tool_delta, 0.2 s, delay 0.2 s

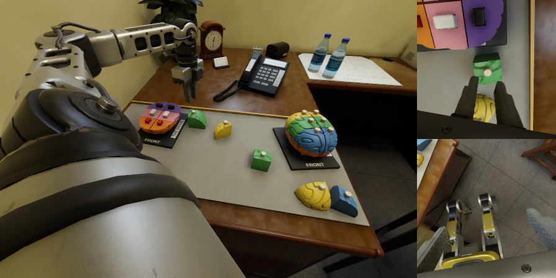R 307 130 -64, 0 100 0, 58 0 -81, 110. L -62 348 564, 3 100 -2, 53 0 85, 24. Base. Head 54 45. Camera 1233, 0 71 71, 100 0 0

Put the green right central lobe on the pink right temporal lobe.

L496503508500503502500 B500500500
